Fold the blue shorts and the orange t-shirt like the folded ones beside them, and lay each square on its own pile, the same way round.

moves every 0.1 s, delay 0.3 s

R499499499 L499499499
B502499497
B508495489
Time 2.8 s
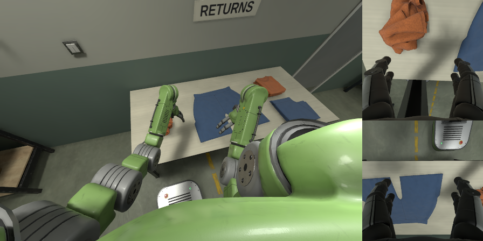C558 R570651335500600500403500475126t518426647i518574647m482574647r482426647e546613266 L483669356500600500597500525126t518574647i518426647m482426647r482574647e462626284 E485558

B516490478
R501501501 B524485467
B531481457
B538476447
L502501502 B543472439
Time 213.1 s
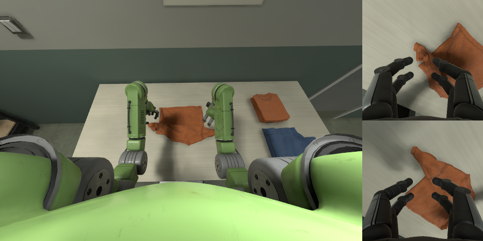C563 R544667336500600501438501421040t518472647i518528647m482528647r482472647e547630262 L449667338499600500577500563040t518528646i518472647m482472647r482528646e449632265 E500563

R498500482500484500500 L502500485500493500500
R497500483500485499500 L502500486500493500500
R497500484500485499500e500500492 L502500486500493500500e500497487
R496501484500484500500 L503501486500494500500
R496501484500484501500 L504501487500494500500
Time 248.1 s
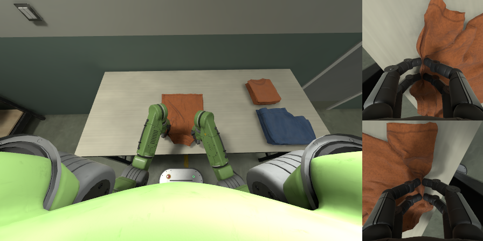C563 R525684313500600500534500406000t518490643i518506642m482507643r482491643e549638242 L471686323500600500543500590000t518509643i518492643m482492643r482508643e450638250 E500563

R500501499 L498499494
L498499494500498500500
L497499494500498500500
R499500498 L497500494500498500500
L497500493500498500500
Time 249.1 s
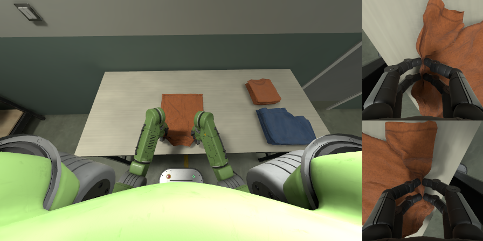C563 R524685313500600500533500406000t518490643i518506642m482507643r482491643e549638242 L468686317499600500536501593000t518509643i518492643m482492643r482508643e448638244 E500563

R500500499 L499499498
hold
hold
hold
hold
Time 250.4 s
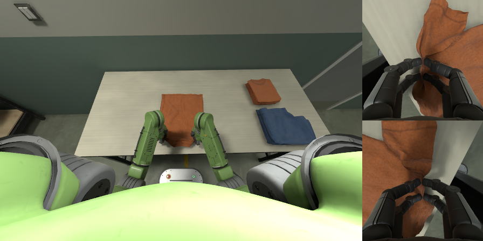C563 R525688312500600500532500405000t518490643i518506642m482507643r482491643e549639241 L467688315500600499533501594000t518509643i518492643m482492643r482508643e447638242 E500563

R500508499 L500507497
R500507499 L499507496
R501507498 L499507497
hold
R500501499
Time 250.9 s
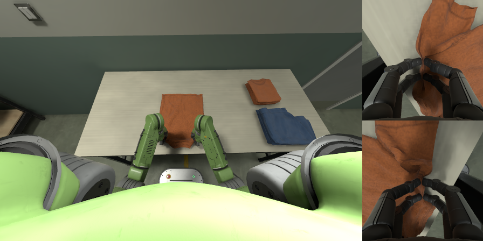C563 R525692312499600500532500405000t518490643i518506642m482507643r482491643e550640239 L467692314500600500534500594000t518509643i518492643m482492643r482508643e447639240 E500563

hold
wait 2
L500500498
R500499499t500525486i500468478m500466477r500535477 Lt500477487i500533478m500534478r500466478
Rt500523487i500470480m500468479r500533479 L500499498t500479488i500530481m500531481r500469481
R500499498t500522488i500471481m500469480r500532480 Lt500480490i500529483m500529483r500471483
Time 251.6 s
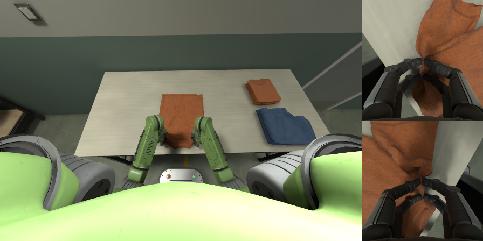C563 R525694312499600500532501405000t518490643i518506642m482507643r482491643e550640239 L467694313500600500534500594000t518509643i518492643m482492643r482508643e447639239 E500563

Rt500516492i500478488m500476487r500524487 L499499498t500486493i500521489m500522488r500478488
R501499498t500503499i500497499m500495498r500506498 L499499498t500499499i500504498m500504498r500496498
Rt500493503i500510504m500509503r500492503 L500499498t500508503i500491503m500492503r500509503
R500499498t500492503i500513504m500511503r500490503 L500499498t500509503i500490503m500490503r500510503
R500499498500500499500t500489502i500517504m500515503r500486503 Lt500512503i500485504m500486503r500514503
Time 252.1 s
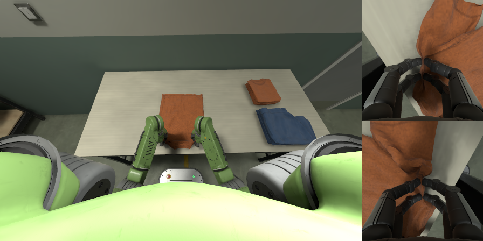C563 R525693311499600500532501405001t518489644i518506643m482508643r482491644e550640238 L466694312500600500534500594001t518509644i518492643m482492644r482508644e446639238 E500563

Rt500496501i500507502m500506502r500494502 L500499498t500504500i500494501m500494501r500506501
R500500498t500495500i500506500m500506500r500494500 L500499497t500505500i500494500m500494500r500506500
Rt500498500i500502500m500502500r500498500 Lt500501500i500498500m500498500r500502500
R500499498t500495500i500505500m500505500r500495500 L499500498500500501500t500505500i500494500m500495500r500505500
R501499498t500498500i500502500m500502500r500498500 L499500498t500502500i500497500m500497500r500502500
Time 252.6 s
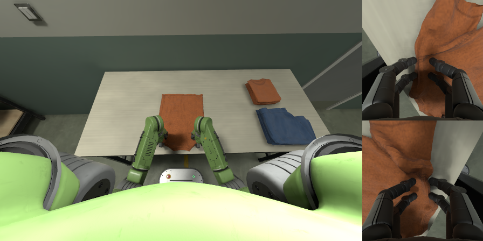C563 R525693311500600500532500405025t518479647i518521647m482521647r482480647e550640238 L466693312500600500534500594024t518520647i518480647m482480647r482520647e446639238 E500563

Rt500495500i500505500m500505500r500494500 L500499498t500506500i500494500m500494500r500506500
Rm500504500 L500499498
R500499499
Ri500502500
hold
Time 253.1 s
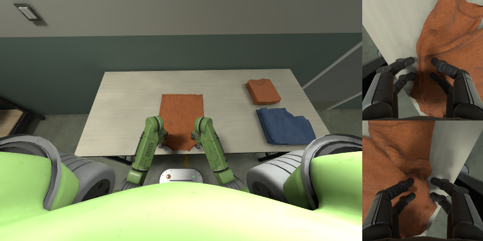C563 R525693310500600500532500405035t518474647i518525647m482525647r482475647e550639238 L466693311499600500534500594036t518526647i518474647m482474647r482525647e446639237 E500563

R500500499
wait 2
Re499503501
L500499499
R501490498 L499490498500501500500
R502477496499501500500e499500502 L498477496500502500500
R503472495 L497472495500503499500
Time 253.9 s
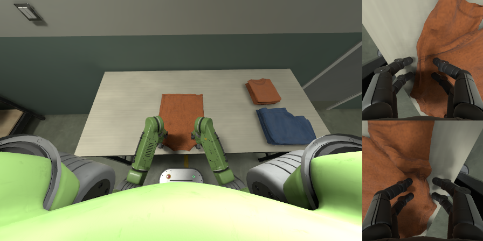C563 R525692310500600500532500405040t518472647i518528647m482528647r482472647e550639238 L466692311500600500533500594040t518528647i518472647m482472647r482528647e446639237 E500563

R504474496500502500500 L495473496500503499500
R506478497500503500500 L493478498499505500500
R508483497499505500500 L493484499499507500500
R510488497499506500500 L490488501500508500500
R512489498500507500500 L488489503500509500500
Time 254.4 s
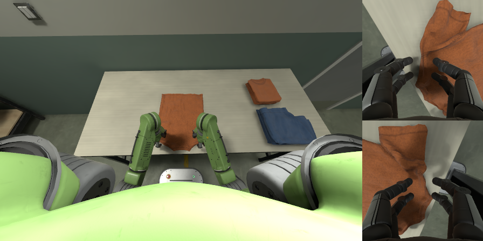C563 R527680308500600500529500404040t518472647i518528647m482528647r482472647e550638238 L464680310500600500539500592041t518528647i518472647m482472647r482528647e446636237 E500563

R516490498500508500500 L485489504500510500500
R519490498500508500500 L482490505500510501500
R521491497500508499500e498492494 L480491507500510501500
R523492498500508499500e497491495 L477492508500510500500e502494504
R526493499500508500500 L474493510500510500500
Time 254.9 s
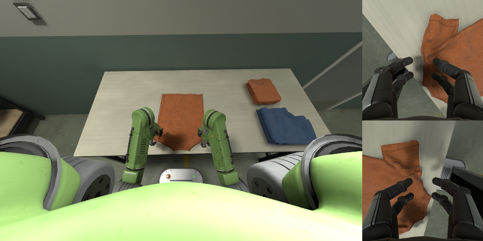C563 R535674307499600500516500401040t518472647i518528647m482528647r482472647e549635236 L457674311501600500554500584041t518528647i518472647m482472647r482528647e448632238 E500563

R529494499500508500500 L472494512500510501500
R531495498500508499500 L470494513500510501500
R534495498500508499500 L469495514500510500500
R536497498500508499500 L467497515500510500500
R537498498500508499500 L465498517501510501500
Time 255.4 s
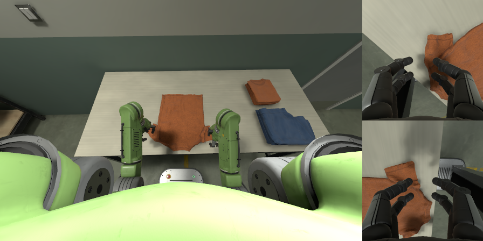C563 R549672307499600500502500400040t518472647i518528647m482528647r482472647e547634234 L443672317501600499569500573041t518528647i518472647m482472647r482528647e449631244 E500563

R527499499500506499500 L474498512501507501500
R512499499 L488498505
L498499500
hold
hold
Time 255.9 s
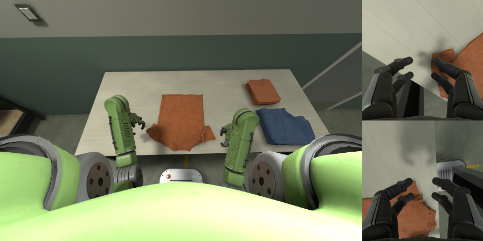C563 R564671306499600500490500400040t518472647i518528647m482528647r482472647e544633235 L429671324501600500578500563041t518528647i518472647m482472647r482528647e447629252 E500563

hold
hold
L501500500
hold
hold
hold
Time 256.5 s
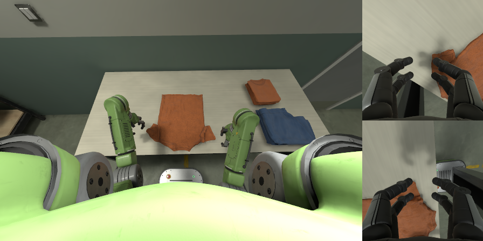C563 R564671306500600500490500400040t518472647i518528647m482528647r482472647e544633236 L429671324500600500578500563041t518528647i518472647m482472647r482528647e447629252 E500563

R486502499500504500500 L499500501500501500500
R471505499500508500500 L498501502
R465507498500509500500 L497501503500501500500
R465506497500509501500 L497501503500501500500
R466505496500510501500 L498500503500502500500
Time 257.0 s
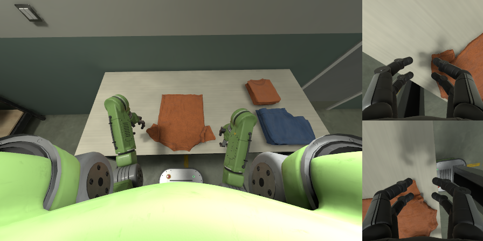C563 R558672306500600500485500401040t518472647i518528647m482528647r482472647e545634234 L429671325500600500578500562041t518528647i518472647m482472647r482528647e447629253 E500563

R466505495500510501500 L498500503
R466505495500510501500 L498500503
R466505495500510501500 L498501503500501500500
R467504495500510501500 L498500503
R467504494500509501500 L498500503501501500500
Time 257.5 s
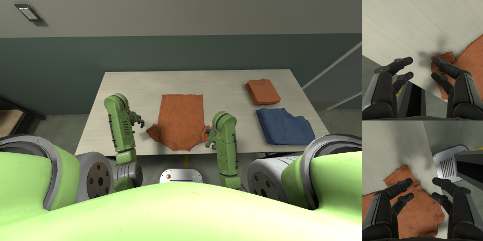C563 R539675304500600500467500405040t518472647i518528647m482528647r482472647e549637232 L428672327500600499580500560041t518528647i518472647m482472647r482528647e446629255 E500563

R467503493500509501500 L498501502501501500500
R467502493500509501500 L498501502500501500500
R467502492500509501500 L498500502
R468502492500509500500 L498499502500501501500
R468501491500509500500 L499500502
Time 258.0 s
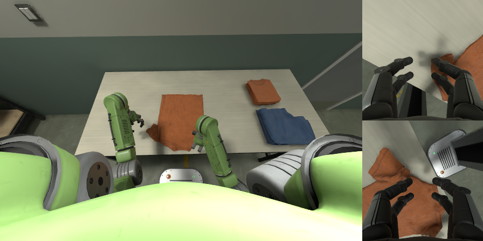C563 R522677302500600500452500412040t518472647i518528647m482528647r482472647e552640236 L426673329500600500581500559041t518528647i518472647m482472647r482528647e446629257 E500563

R468501490500509501500 L499500502
R468501488500509501500 L499500502
R468501487500509501500 L498500502500501499500
R468501486499508501500 L498500502
R468501486499508501500 L499500502501501500500
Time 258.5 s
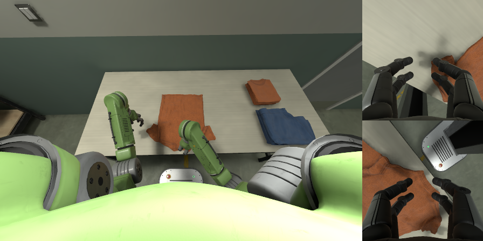C563 R504679297501600500438501422040t518472647i518528647m482528647r482472647e551641242 L426673330500600500581501558041t518528647i518472647m482472647r482528647e445629258 E500563

R469501486500509501500 L499500502
R469500484500509501500 L499500501
R469500483500508501500 L499500501
R469500483500508501500 L499500501500501500500
R470500483500509501500 L499500501
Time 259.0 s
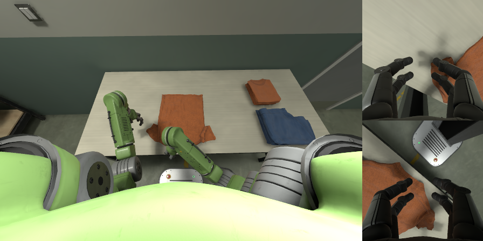C563 R487679289500600500426500433040t518472647i518528647m482528647r482472647e546642247 L425673332500600500582500557041t518528647i518472647m482472647r482528647e445629260 E500563

R472499483500508501500 L499499501
R482499489499505500500
hold
hold
R502499499
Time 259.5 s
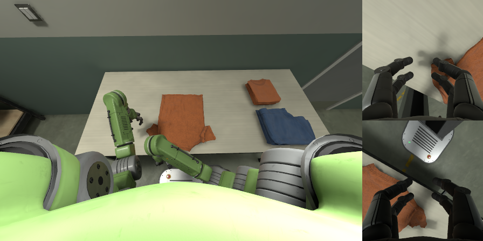C563 R472680282501600500418500443040t518472647i518528647m482528647r482472647e538642251 L424674333500600500583500556041t518528647i518472647m482472647r482528647e445629261 E500563

hold
hold
hold
R501500499
hold
hold
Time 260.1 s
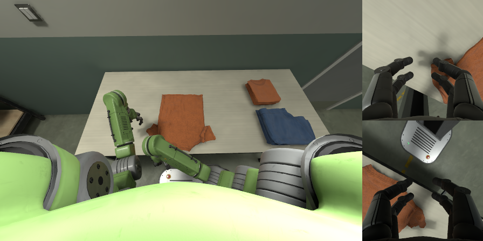C563 R472680282500600499417500444040t518472647i518528647m482528647r482472647e538642251 L424674333500600500583500556041t518528647i518472647m482472647r482528647e445629261 E500563

hold
B500502498
R501499499 B502508491
B505518480
B508527470
L496502501 B510536461
B512543453
R498500500500500500500 B514549445
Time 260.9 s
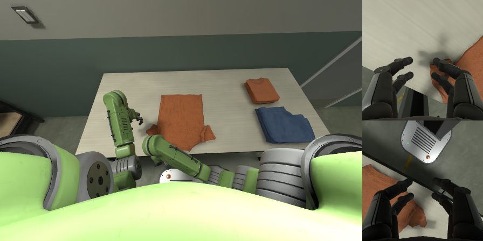C563 R471679282500600499417499444040t518472647i518528647m482528647r482472647e534642252 L423673333500600500583500556041t518528647i518472647m482472647r482528647e441629263 E500563

B516554440
B517557436
B518559434
B518559434
B518558435
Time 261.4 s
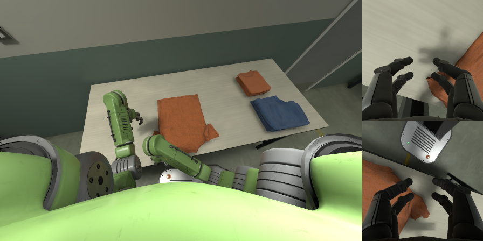C563 R472679282500600500417500444040t518472647i518528647m482528647r482472647e535643251 L424674333500600500583500556041t518528647i518472647m482472647r482528647e442629264 E500563

B517555437
B515552441
B513547448
B511540456
B509532464
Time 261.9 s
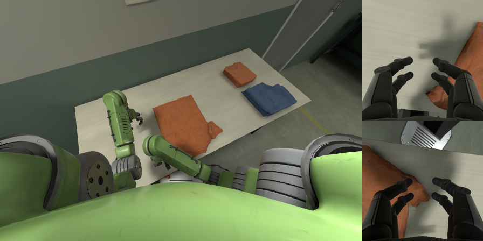C563 R473680282500600499417500444040t518472647i518528647m482528647r482472647e539643251 L424674333500600500583500556041t518528647i518472647m482472647r482528647e446629261 E500563

B507524473
B504515484
hold
hold
R502500498 B500500500
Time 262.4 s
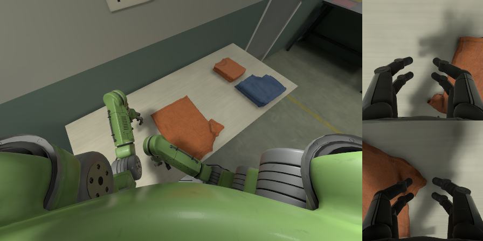C563 R474680282500600499417500444040t518472647i518528647m482528647r482472647e539643250 L425674333500600500583500556041t518528647i518472647m482472647r482528647e446629261 E500563

R503505498500497500500
R502511499500495500500m500501500
R501514500500494500500
R502514499501494500500
R504513498501493500500
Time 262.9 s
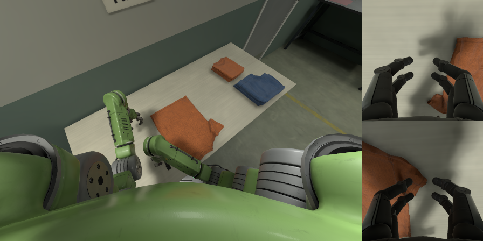C563 R472680282500600499418499442040t518472647i518528647m482528647r482472647e538643251 L424673333500600500583500556041t518528647i518472647m482472647r482528647e444629261 E500563

R506513497500493500500t500499500i500501500r500499500
R505514497500494501500
R504514497500494501500
R504513497501493500500
R504513498501494500500
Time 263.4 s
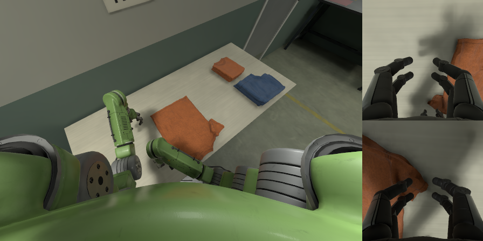C563 R475689281500600499427500432041t518472647i518528647m482528647r482472647e543644249 L424674333500600500583500556041t518528647i518472647m482472647r482528647e445629261 E500563

R503508499
R502502499500499500500
hold
hold
R500500499
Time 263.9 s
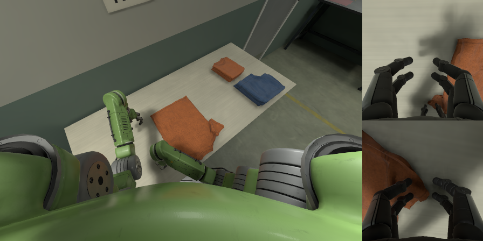C563 R476695280500600500433500426042t518471647i518529647m482528647r482471647e545644247 L424674333500600500583500556041t518528647i518472647m482472647r482528647e445629261 E500563

R500501499502500499500
R500503499503500498500
R501503499502500498500
R501503499
R501503499
R501503499
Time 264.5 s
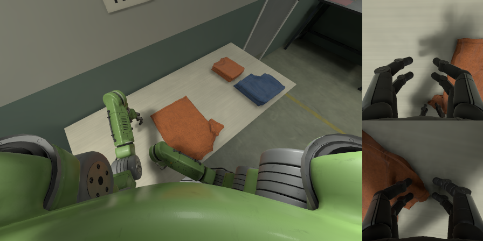C563 R476696280502600502433503426042t518471647i518529647m482528647r482471647e544644248 L424674333500600500583500556041t518528647i518472647m482472647r482528647e445629261 E500563

R501503500
R501503499
R500503499
R501504499
R501503500
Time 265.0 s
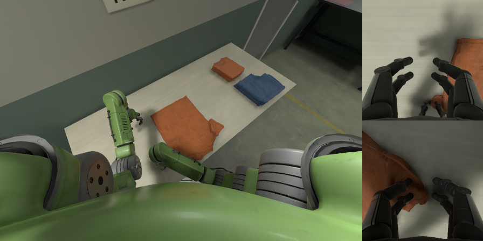C563 R476697280503600503433504426041t518471647i518529647m482528647r482471647e544644248 L424674333500600500583500556041t518528647i518472647m482472647r482528647e445629261 E500563

Rm500501500
R501502499
Rm500502500
hold
R501501499t500500499
hold
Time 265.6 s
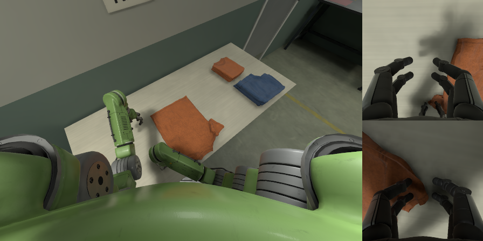C563 R476697280502600503433504426041t518471647i518528646m482528646r482471647e544644248 L424674333500600500583500556041t518528647i518472647m482472647r482528647e445629261 E500563

R501502500t500503499i500498500m500498500r500503500
R502502501t500506499i500492498m500492498r500508498
R503502501t500517495i500475492m500475492r500525492
R503501501t500528489i500460481m500461482r500540481
R503500502t500530486i500460477m500460478r500541477
R503501502t500521490i500473485m500472485r500528484
R503502502t500519492i500476487m500473486r500527486
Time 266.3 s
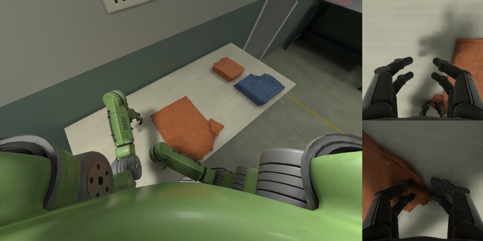C563 R477698281503600503433504426015t518483643i518514642m482515642r482485642e545644247 L424674333500600500583500556041t518528647i518472647m482472647r482528647e445629261 E500563

R503503502t500520490i500473485m500471484r500529483
R503503502t500522489i500472483m500470482r500531481
R504504502t500523487i500470481m500468480r500532479
R504503502i500469480m500467479r500533478
R505503502t500523487
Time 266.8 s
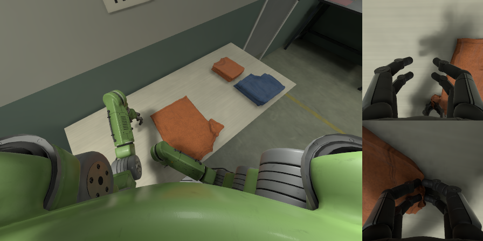C563 R478698282502600503433503426000t518491642i518506641m482508642r482492642e545644248 L424674333500600500583500556041t518528647i518472647m482472647r482528647e445629261 E500563

R505503502
R505503503r500534478
Ri500468479
R503503501t500524486m500466478
R503502500r500534477
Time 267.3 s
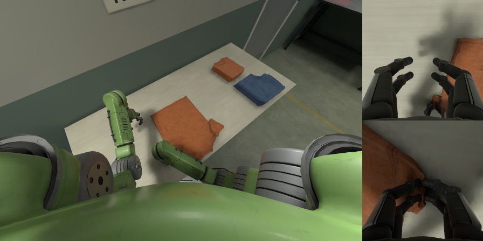C563 R479698284502600503433504426000t518491643i518506641m482508642r482492642e546644247 L424674333500600500583500556041t518528647i518472647m482472647r482528647e445629261 E500563

hold
Ri500467478
Rm500465477
hold
hold
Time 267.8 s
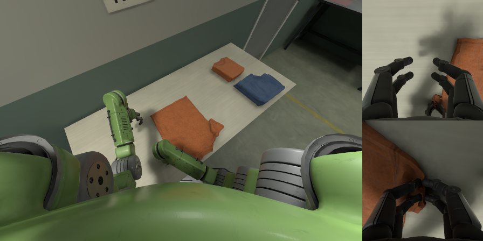C563 R479698284502600503433504426000t519491643i518506642m482508643r482492643e546644247 L424674333500600500583500556041t518528647i518472647m482472647r482528647e445629261 E500563

Rr500535476
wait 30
R504496501500501500500 L505501505
R506490502 L510504511
R506486503499501501500t500525485 L512505513
R506486503499502501500m500465476 L512505512
R506486503499502501500i500466477 L511504512
R506487502499502501500 L511505511500501500500
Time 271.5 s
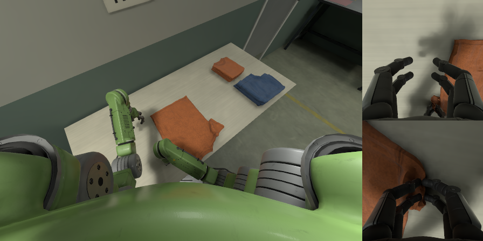C563 R481695285502600502432503427000t519491643i518506642m482508643r482492643e546644247 L427675336500600500583500556041t518528647i518472647m482472647r482528647e445629264 E500563

R506489503 L511505511
R506490503499502501500r500536475 L512506512
R507491503499502501500 L512506512
R507492504499502502500 L512506512
R508492504499502502500 L512506512
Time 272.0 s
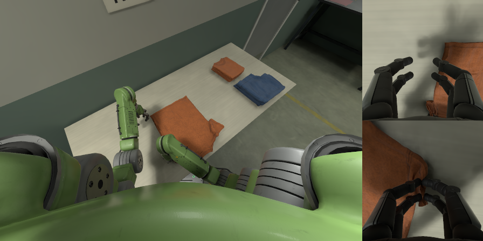C563 R484688287500600500430500429000t519491644i518506642m482508643r482492643e547644246 L433678343500600499583500555041t518528647i518472647m482472647r482528647e445630269 E500563

R508493504499502502500 L512505513
R508494504498502502500 L513506512
R508493504498502502500 L512507511
R508494505499503502500 L512507511
R508495504499503502500 L511508510
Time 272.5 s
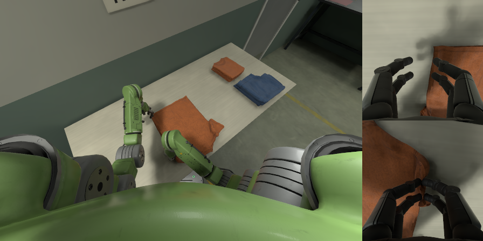C563 R487685289496600498427496431000t519491644i518506642m482508643r482492643e548644245 L438682350500600499583500555041t518528647i518472647m482472647r482528647e446630273 E500563

R507496503498502501500 L509509507
R506496503498502501500 L508510505
R505497503499502501500 L506512504
R505497502500501502500 L506514503
R504498501500501501500 L505515502
